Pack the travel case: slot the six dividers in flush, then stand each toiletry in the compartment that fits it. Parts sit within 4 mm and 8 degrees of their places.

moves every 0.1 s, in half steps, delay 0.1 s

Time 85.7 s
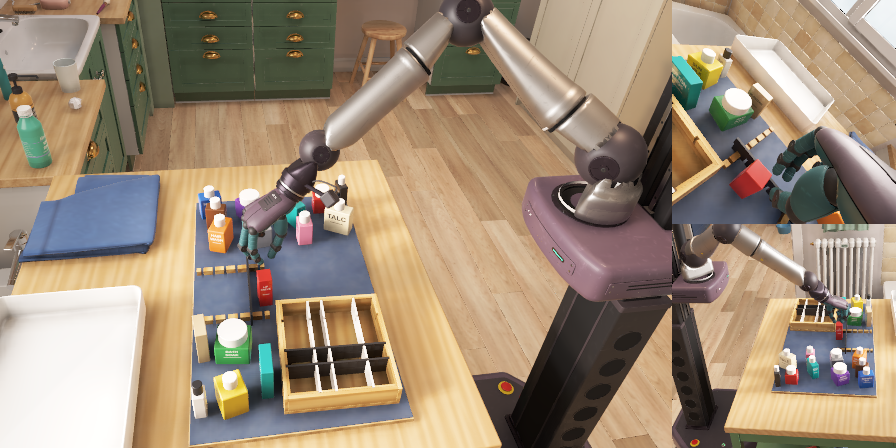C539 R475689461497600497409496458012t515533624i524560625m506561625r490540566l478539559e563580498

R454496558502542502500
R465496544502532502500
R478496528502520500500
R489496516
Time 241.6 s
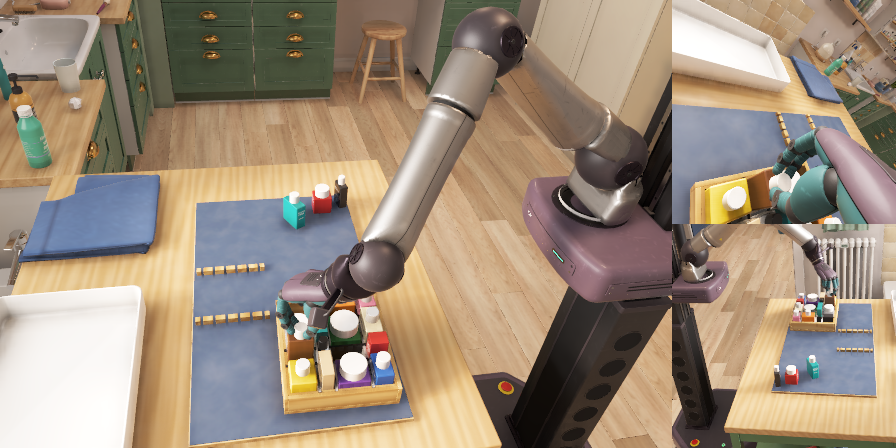C539 R497685407499600503416498554014t515533624i524560624m506564625r490543556l478542551e560573446

R502514502
R502514502
R502514502
R502514502
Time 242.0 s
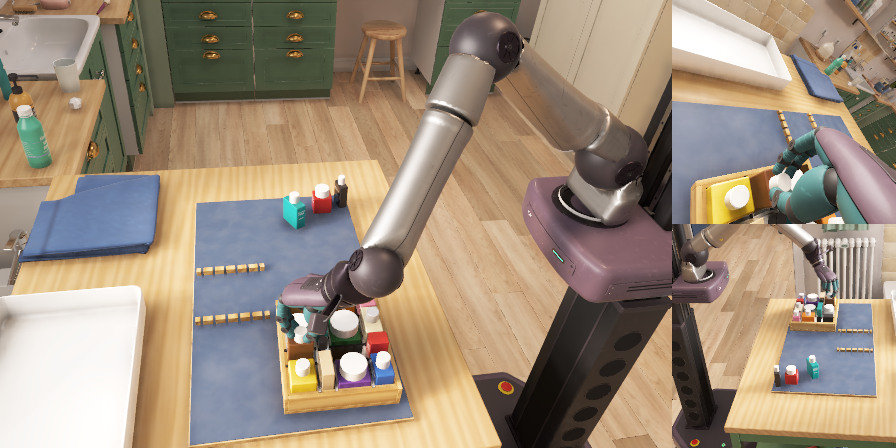C539 R497687407499600503416498554014t515533624i524560624m506564625r490543556l478542551e559574446

R502514502
R502514502
R502514502
R502514502t498515495i499498499m500489495
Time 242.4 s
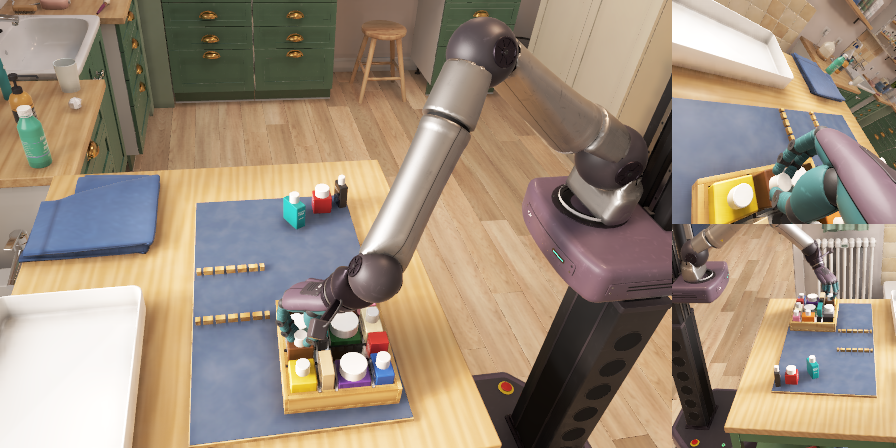C539 R497690407499600503416498554014t515533624i524560624m506564625r490543556l478542551e558576445

R502514502
R504514503
R502512502
R502510502
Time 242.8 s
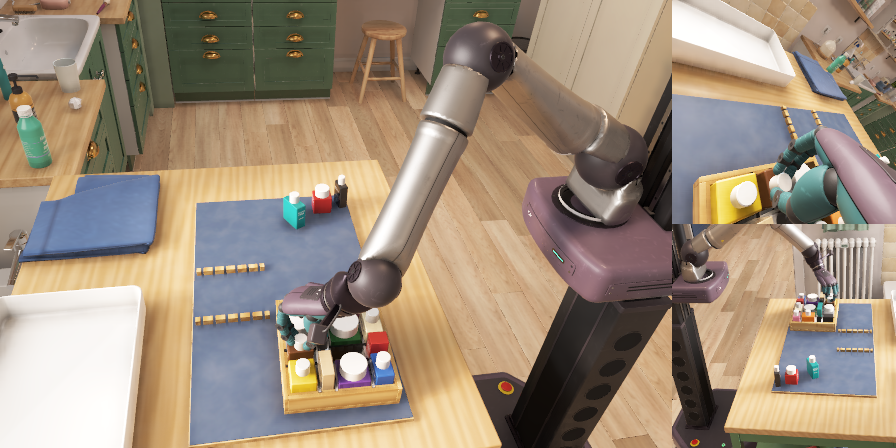C539 R498692407499600503416498554014t514533624i523560624m506564625r490543556l478542551e557577444

hold
Rt499512496i500498500m500491496
Rt500504499i500499500m500496499
Rt500499500i500501500m500501500
R502498502t500497500i500503500m500503500
Rt500496500i500504500m500504500
